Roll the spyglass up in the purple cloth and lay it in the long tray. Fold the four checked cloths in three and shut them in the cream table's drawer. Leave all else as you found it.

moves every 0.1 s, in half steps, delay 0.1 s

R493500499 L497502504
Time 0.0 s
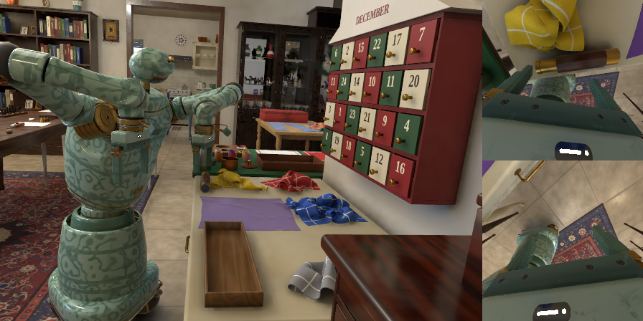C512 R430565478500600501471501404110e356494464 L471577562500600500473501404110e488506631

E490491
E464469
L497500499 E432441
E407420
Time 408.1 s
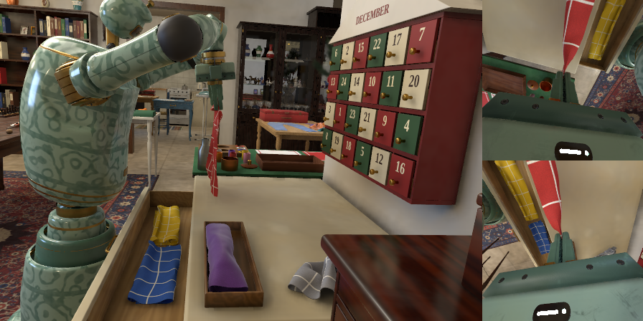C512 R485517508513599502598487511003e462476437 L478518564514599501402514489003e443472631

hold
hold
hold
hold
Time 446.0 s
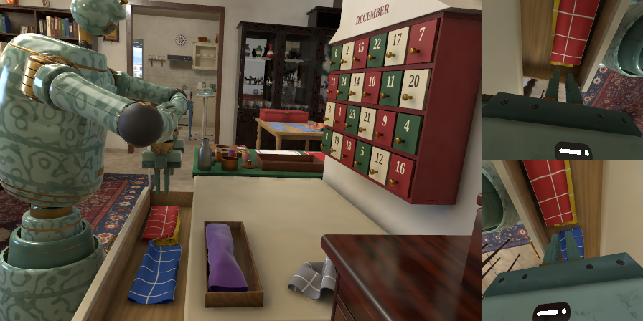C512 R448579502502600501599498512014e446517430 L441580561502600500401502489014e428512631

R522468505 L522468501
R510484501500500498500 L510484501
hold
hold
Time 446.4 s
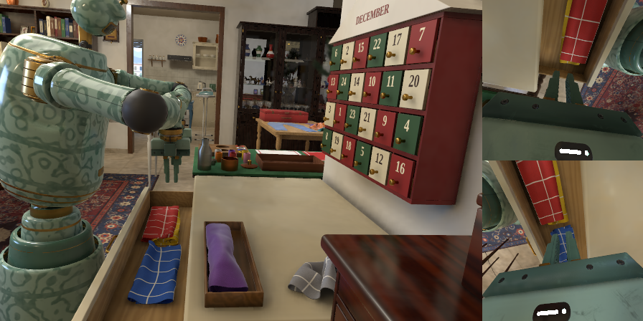C512 R452573503503600501599497512014e447513430 L446574561503600500401503489014e428509631

hold
B500499500
B501494500
B504484500
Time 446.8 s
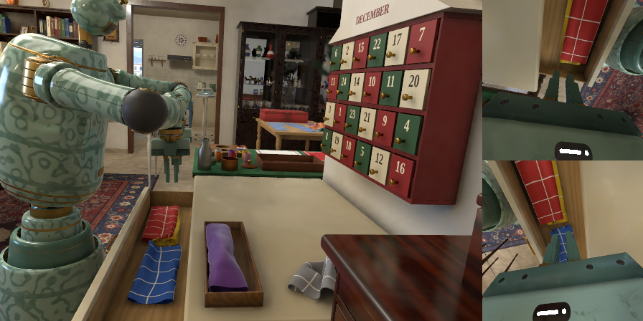C512 R452573503504600501599496512014e447513430 L446574561503600500401503489014e428509631

B508471500
B512460500
B514451500
B516444501
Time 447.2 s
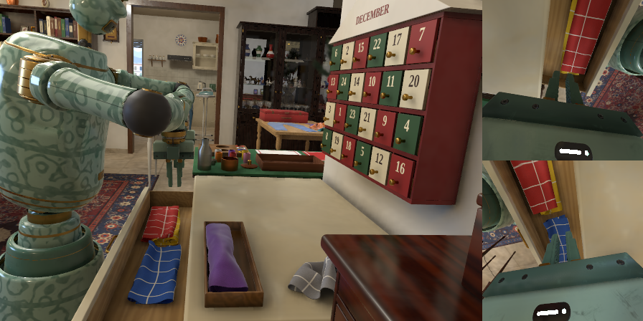C512 R459573487504600500599496511014e453513414 L452574545503600500401503489014e435509615

B517439501
B518437500
B518436500
B518439500
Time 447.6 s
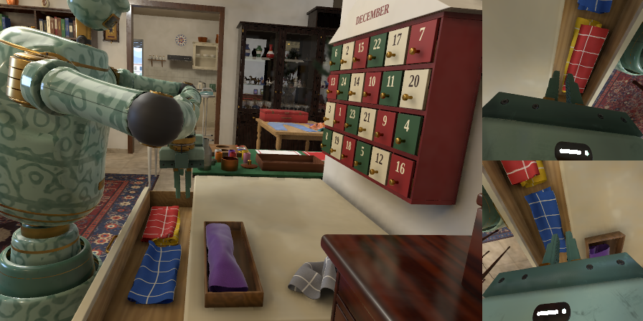C512 R469573462504600501599496512014e463513389 L463574520503600500401503489014e445509591

B516444500
B514452500
B511461501
B508472500
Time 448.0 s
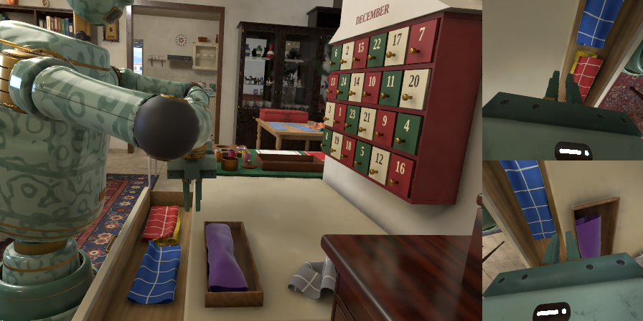C512 R477573442503600501599496512014e472513370 L471574500503600500401503489014e453509571

B504484500
hold
hold
hold
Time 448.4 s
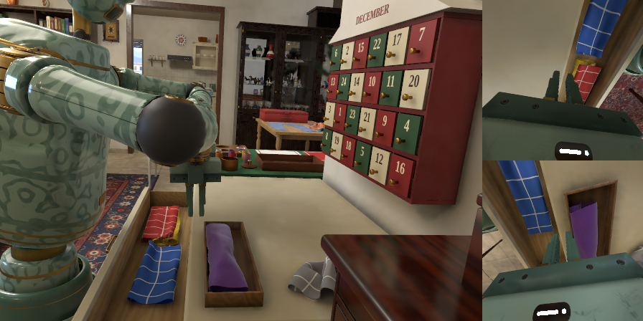C512 R478573439504600501599496512014e473513366 L472574497503600500401503489014e454509567

hold
hold
hold
R503498492500500500524 L496500501
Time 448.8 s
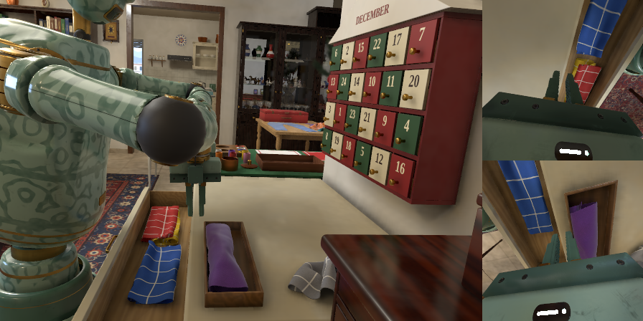C512 R479573438504600501599496512014e473513366 L472574497503600500401503489014e454509567

R514494482
R530488468
R544484457500500498500
R553482450
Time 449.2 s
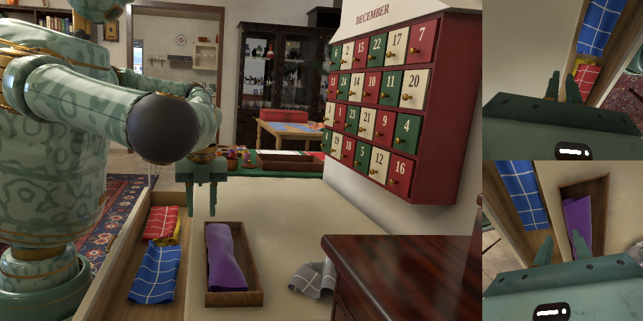C512 R485571432504600501599496512038e470512360 L472574497503600500401503489014e454509567

R557482449
R559484451498502498500
R559488451
R560492453
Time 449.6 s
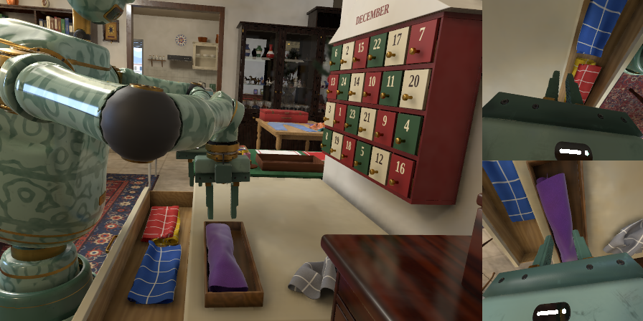C512 R497567422504600501599496511038e466510353 L472574497503600500401503489014e454509567

R562496456500500498500
R564498458501500496500
R564500460
R565500462499500496500
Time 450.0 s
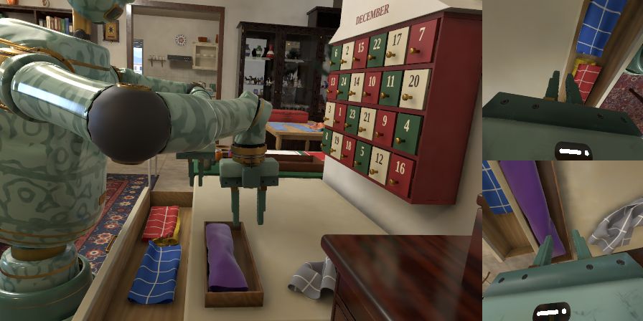C512 R510567414505600501599494511038e464510351 L472574497503600500401503489014e454509567

R567500462
R567502466501500496500
R562502470501500496500
R545500478
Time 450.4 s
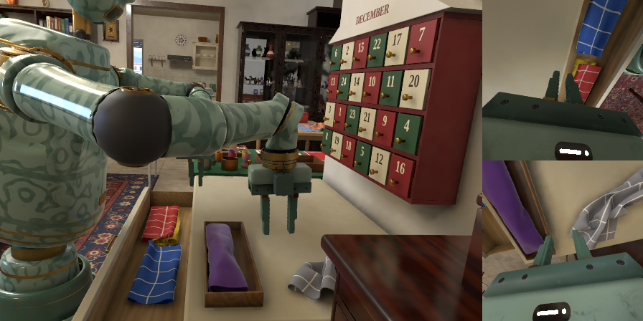C512 R526567405507600501599493511038e466511353 L472574497503600500401503489014e454509567

R528498487
R511498495
R502500500
hold
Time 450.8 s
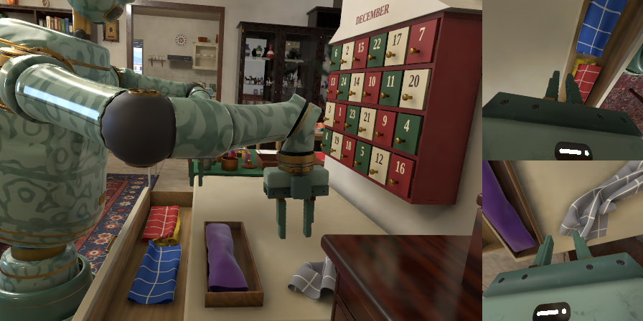C512 R530566403508600501599492511038e467512355 L472574497503600500401503489014e454509567

R496500501500500498500
hold
hold
hold
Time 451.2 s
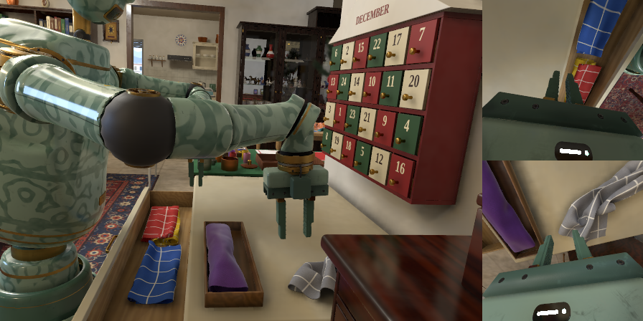C512 R530567403508600501599491511038e466512355 L472574497503600500401503489014e454509567

hold
R498500500
R500498500
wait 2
R496500499
hold
R496502499500502500500
